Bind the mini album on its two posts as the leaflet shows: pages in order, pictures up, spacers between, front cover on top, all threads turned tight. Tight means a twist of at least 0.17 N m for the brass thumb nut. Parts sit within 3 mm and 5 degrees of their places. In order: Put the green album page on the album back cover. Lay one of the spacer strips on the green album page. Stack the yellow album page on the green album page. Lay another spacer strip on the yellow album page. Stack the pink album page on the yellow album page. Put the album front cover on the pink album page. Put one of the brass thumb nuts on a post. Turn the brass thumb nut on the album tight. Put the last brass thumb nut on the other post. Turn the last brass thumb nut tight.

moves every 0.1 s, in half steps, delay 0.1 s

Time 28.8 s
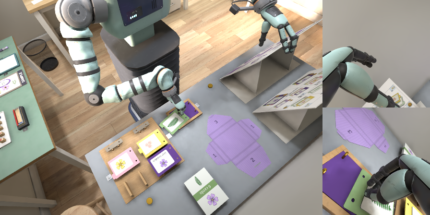C560 R506694352502600497557496418002t513529605i518545606m504542606e419651352 L579608359519590461460543581081t513510603i518411604m503411605e587613456

R485496487500496500500t500492500i500515501m500511499
R475496477500492500500t500485500i500518500m500521501
R470496471500490500500t500482500i500520499m500520500
R470496468500490500500t500481500i500519499m500521500
R470494468500490500500t500481500i500519499m500518499
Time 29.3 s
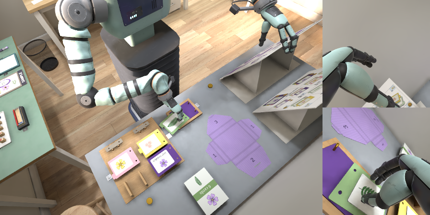C560 R501693346502600497562496422036t513515605i518563606m504564606e413648348 L579608359519590461460543581081t513510603i518411604m503411605e587613456

R470496471500492500500t500483500i500519499m500519499e467468471
R471496472500492500500t500481498i500518498m500519499
R477496478500494500500t500483496i500516496m500518497
R488496490t500488495
R496498498500498500500
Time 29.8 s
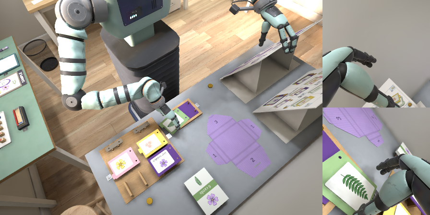C560 R494693339502600497568496426081t513488603i518591603m504592604e405641342 L579608359519590461460543581081t513510603i518411604m503411605e587613456

Rt500497498m500502499
hold
R499502501t499500500
R499518501t501500500
R497530500
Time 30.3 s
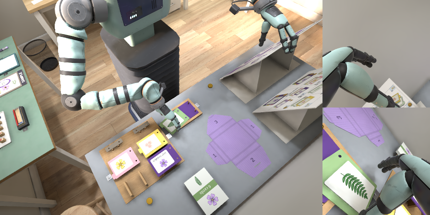C560 R494694339502600497568496427081t512484600i518594601m504595602e404640341 L579608359519590461460543581081t513510603i518411604m503411605e587613456

R499530501t500499500
R499526501
R499524501
R499518501
R499508501
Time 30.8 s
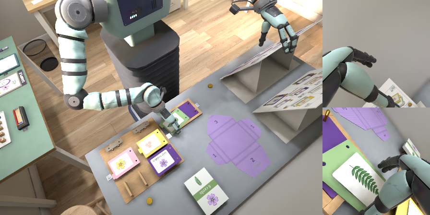C560 R494702339502600497568496427081t512483600i518594601m504595602e405643344 L579608359519590461460543581081t513510603i518411604m503411605e587613456

hold
hold
Rt501506503i500495503m500495503
hold
Rt500506503i500493503m500494502
Rt500506502i500494502m500494501
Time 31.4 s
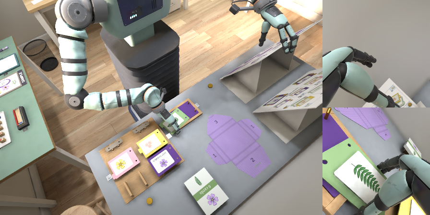C560 R494703339502600497568496427081t513488603i518591604m504591605e405643344 L579608359519590461460543581081t513510603i518411604m503411605e587613456

Rm500494500
Rt500501500i500501499m500495500
Rt500499500m500495500
Rm500495500
R499498501t500504501i500499500m500499500
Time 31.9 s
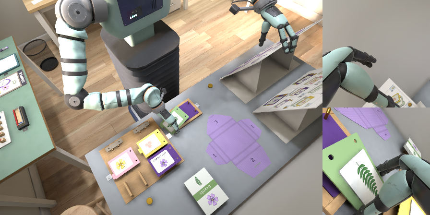C560 R494703339502600497568496427081t513487602i518586605m504584605e405643344 L579608359519590461460543581081t513510603i518411604m503411605e587613456

Rt500506502m500501500
hold
hold
Rm500499500
hold
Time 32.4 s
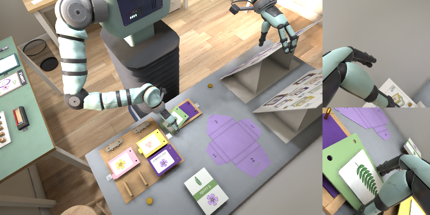C560 R494703339502600497568496427081t513488603i518585605m504585605e405643344 L579608359519590461460543581081t513510603i518411604m503411605e587613456

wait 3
R499494501
R499492501
R499490501
R499486501e500494492
R499486501e500492492
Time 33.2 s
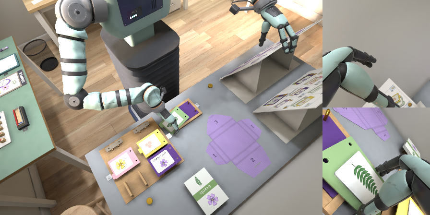C560 R494702339502600497568496427081t513489603i518585606m504584605e405643344 L579608359519590461460543581081t513510603i518411604m503411605e587613456

R500488500e500496494
R500490500i500501500e500498497
R499494501t500503501i500499500m500497500e500498497
hold
Rt500504500i500501499m500497500
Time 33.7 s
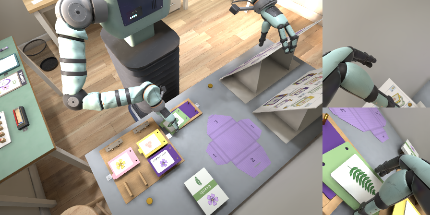C560 R494700339502600497568496427076t513493604i518582606m504583605e405642343 L579608359519590461460543581081t513510603i518411604m503411605e587613456

Rt500504500i500499499m500495500
Ri500498499m500495500
Rt500503500i500497500m500495501
Rt500504500i500496500m500495500
Ri500495500m500495500
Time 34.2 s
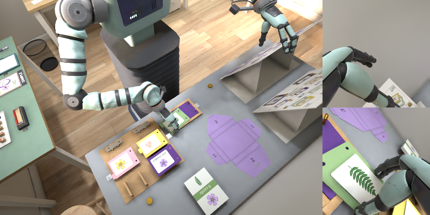C560 R494700339502600497568496427067t513499605i518580605m504576605e405642343 L579608359519590461460543581081t513510603i518411604m503411605e587613456

Rt500504500m500495500
Rt500504500i500496500m500495500
Ri500495500m500495500
Rt500504500m499500500
Rt500496500i500505500m500509500
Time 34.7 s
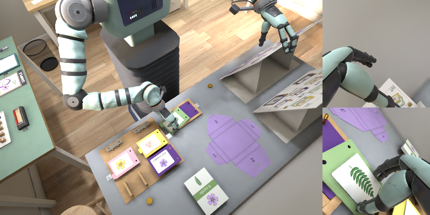C560 R494700339502600497568496427054t513504605i517572605m504569605e405642343 L579608359519590461460543581081t513510603i518411604m503411605e587613456

Rt500490500i500513500m500516500
Rt500484498i500515499m500519499
Rt500483495i500517495m500518496
Rm500512497
hold
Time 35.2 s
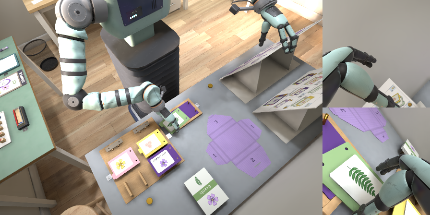C560 R494700339502600497568496427081t513488603i517589603m503591604e405642343 L579608359519590461460543581081t513510603i518411604m503411605e587613456

hold
hold
R500496503
R507490507500502500500
R514486512500506500500
R517486515500506500500
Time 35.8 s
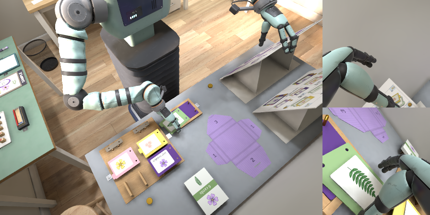C560 R495699339502600497568496426081t513484600i518594601m503595603e405642343 L579608359519590461460543581081t513510603i518411604m503411605e587613456

R515488513499504499500
R508490509
R500494503500502500500
hold
hold
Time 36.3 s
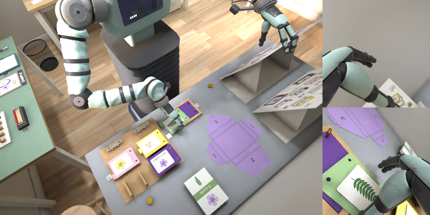C560 R498697342503600497565496424081t513484600i518594601m503595603e408645345 L579608359519590461460543581081t513510603i518411604m503411605e587613456

hold
R496508498
R494518497
R494518497
R496516498
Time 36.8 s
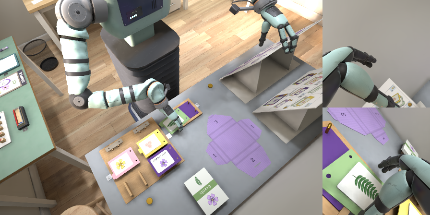C560 R497700341502600497565496424081t513484600i518594601m503595603e408645345 L579608359519590461460543581081t513510603i518411604m503411605e587613456

R497514500
R499514501
R500508500
R501500499
R502498496
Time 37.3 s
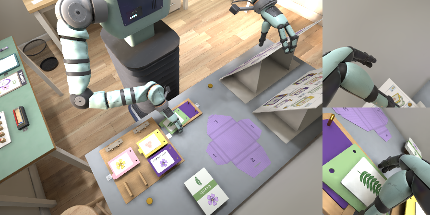C560 R497703341502600497565496424081t513484600i518594601m503595603e408646346 L579608359519590461460543581081t513510603i518411604m503411605e587613456

R503498494t500502501i500499501m500497502
R502496496t500504503i500497503m500495503
R500496497m500494502
Rt500505502i500494503m500494501
R500498500t500507502i500494502m500494500
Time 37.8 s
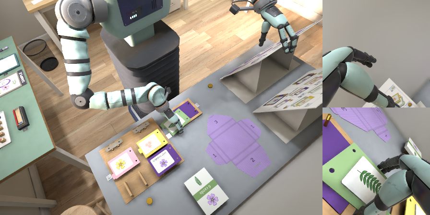C560 R498703340502600497565496424081t513487602i518592603m504590605e409646346 L579608359519590461460543581081t513510603i518411604m503411605e587613456

Ri500494502m500495500
Rt500498499i500501500m500494500
Rt500499499m500499500
Rt500501500i500501500
Ri500499500
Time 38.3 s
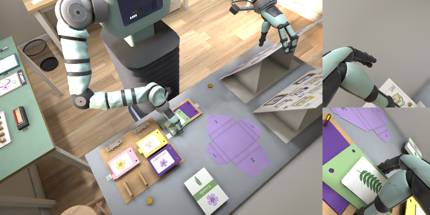C560 R498704339502600497565496424081t513488602i518590604m504585605e409646346 L579608359519590461460543581081t513510603i518411604m503411605e587613456

Rm500499500
Rt500501501
R499496501e503496494
R499494501e502494493
R499490501
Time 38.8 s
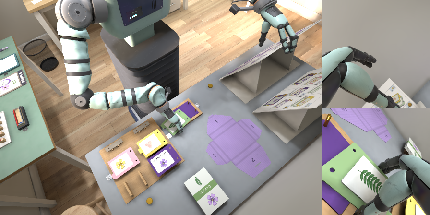C560 R498703340502600497565496424081t513488603i518589604m504585605e409645345 L579608359519590461460543581081t513510603i518411604m503411605e587613456

R499488501
R499488501
R499486501
R499488501
R499490501
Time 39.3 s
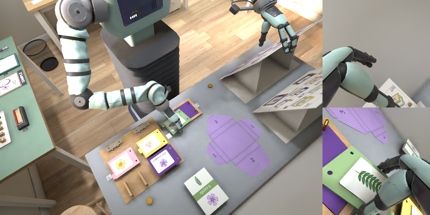C560 R498701340502600497565496424081t513489603i518589604m504585605e409645345 L579608359519590461460543581081t513510603i518411604m503411605e587613456

hold
hold
hold
R497486500500502500500
R499474501500504500500m500499501
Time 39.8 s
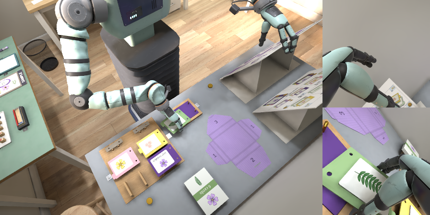C560 R498700340502600497565496424081t513489603i518589604m504585605e409645344 L579608359519590461460543581081t513510603i518411604m503411605e587613456

R500466503499506499500
R501462507500506500500
R508468520500506500500m500498500
R515480533500508500500e525516515
R516488534500508500500
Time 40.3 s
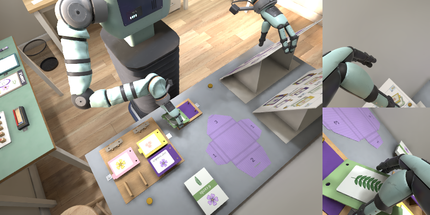C560 R499692342503600497560496420081t513489603i518589604m503585605e410646346 L579608359519590461460543581081t513510603i518411604m503411605e587613456

R515494530500506500500
R507498519
hold
hold
hold
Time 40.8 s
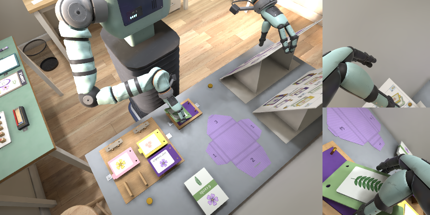C560 R502691348502600497557496418081t513489603i518589604m503585605e415649350 L579608359519590461460543581081t513510603i518411604m503411605e587613456

hold
hold
hold
R497498500
hold
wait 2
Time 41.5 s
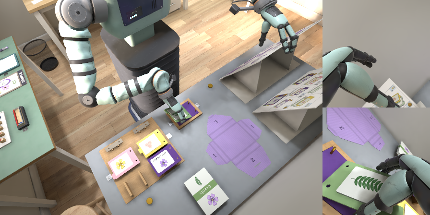C560 R502691347502600497557496418081t513489603i518589604m503585605e414649350 L579608359519590461460543581081t513510603i518411604m503411605e587613456

R497504500497500503500
R496510498494500506500
R496516498493500510500
R494518500493500510500
R494520500491500511500
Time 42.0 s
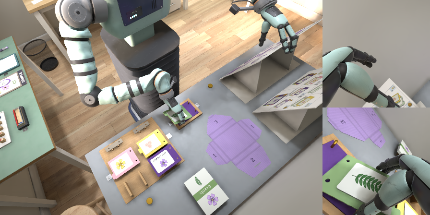C560 R501695347497600493557496418081t513489603i518589604m503585605e416650350 L579608359519590461460543581081t513510603i518411604m503411605e587613456

R494520497493500513500
R496516498494500508500
R496512498496500507500
hold
hold
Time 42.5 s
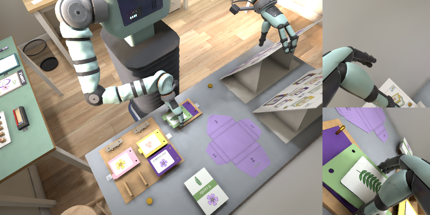C560 R500700346488598487558496418081t513489603i518589604m503585605e419651352 L579608359519590461460543581081t513510603i518411604m503411605e587613456

hold
R499498501t500503501i500498501
Rm500498500
hold
hold
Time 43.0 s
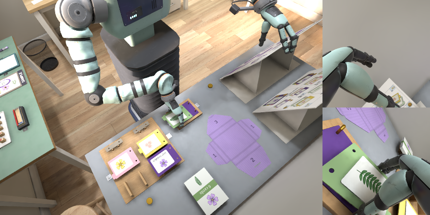C560 R500700346488598487558496418081t513489603i517589604m503585605e419651353 L579608359519590461460543581081t513510603i518411604m503411605e587613456

hold
R497494500
R497492500500500497500
R497490500502500496500
R497490500503500494500e495492489
R497488500503500494500
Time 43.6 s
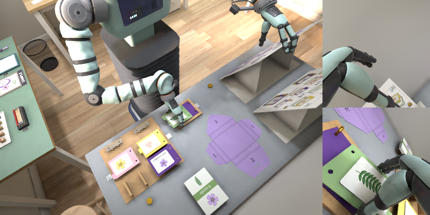C560 R500699346490599488558496418081t513489603i518589604m503585605e418651352 L579608359519590461460543581081t513510603i518411604m503411605e587613456

R497488500504500496500
R499492501503500497500
hold
hold
R497498500500498500500
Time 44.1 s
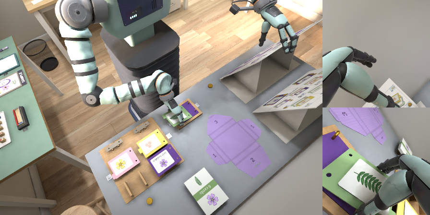C560 R500697346493599490558496418081t513489603i518588604m503585605e417650351 L579608359519590461460543581081t513510603i518411604m503411605e587613456

R497498497501496499500
R497498494501492499500
R497498491503488497500
R499498490503484497500
R499500487504482496500
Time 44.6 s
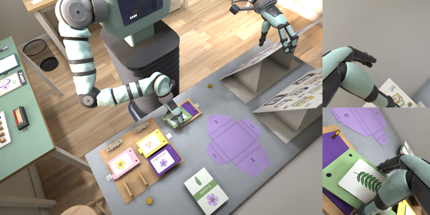C560 R500697344495600491564496423081t513489603i518588604m503585605e415648348 L579608359519590461460543581081t513510603i518411604m503411605e587613456

R499500484504478496500
R499500482504474493500
R498502483506476494500
R499500484504478496500e489466469
R499500487504480496500
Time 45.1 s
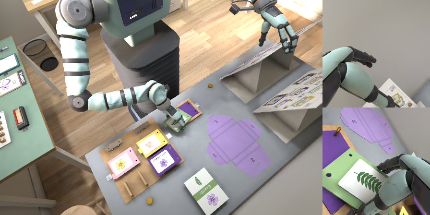C560 R500698340501600495578497438081t513489603i518588604m503585605e411640340 L579608359519590461460543581081t513510603i518411604m503411605e587613456

R499502490504484496500
R499502493503488497500
R499504496501492499500
R497508497
R497512500
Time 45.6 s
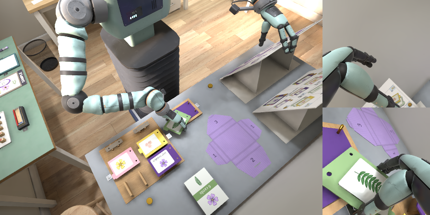C560 R501700338503600497585496448081t513489603i518589604m503585605e409635336 L579608359519590461460543581081t513510603i518411604m503411605e587613456

R499512501
R499510501
R499506501t500501500i500499500m500499500
Rt500499500i500501500m500501500
Rt500499499i500502499m500502500
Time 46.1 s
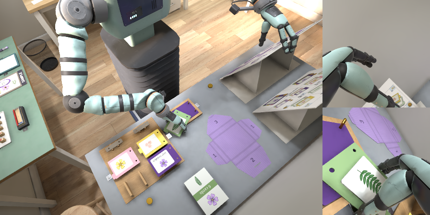C560 R501703338503600498585496448081t513488603i518588604m503585605e410637337 L579608359519590461460543581081t513510603i518411604m503411605e587613456

Rt500498499i500503499m500503500
Rt500497498i500503498m500503500
Rt500495497i500505497m500506499
Rt500497498i500503498m500508497
hold
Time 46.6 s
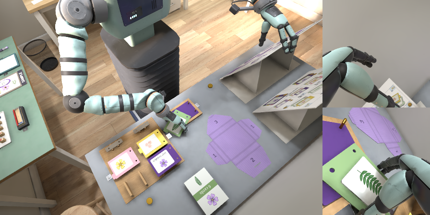C560 R501703338503600498585496448081t513485600i518593602m503590605e410637337 L579608359519590461460543581081t513510603i518411604m503411605e587613456

hold
hold
hold
R500498506
R503498511
R505498514
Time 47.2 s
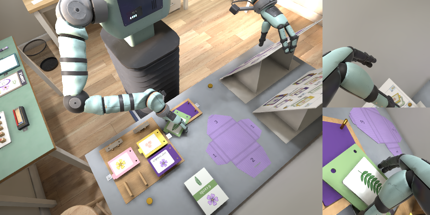C560 R501703338503600498585496448081t513484600i518594601m503595602e410637337 L579608359519590461460543581081t513510603i518411604m503411605e587613456

R505498511
R501498507
hold
hold
Rt500502501i500498501m500497501
Rt500504503i500496503m500495503
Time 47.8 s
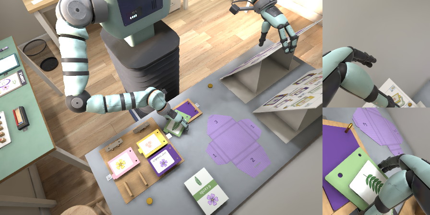C560 R502703340503600498585496448081t513484600i518594601m503595602e411638338 L579608359519590461460543581081t513510603i518411604m503411605e587613456

hold
Rt500505502i500495502m500496502
Rt500506502i500495502m500495501
Rt500505502m500495501
Rt500499499i500502499m500495500
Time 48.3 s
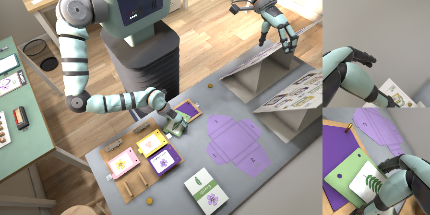C560 R502703340503600498585496448081t513489603i518589604m503588605e411638338 L579608359519590461460543581081t513510603i518411604m503411605e587613456

Rt500498499m500495500
Rt500501500i500501500m500500499
Rt500508503i500497502m500501500
Rm500501500
Rm500498501
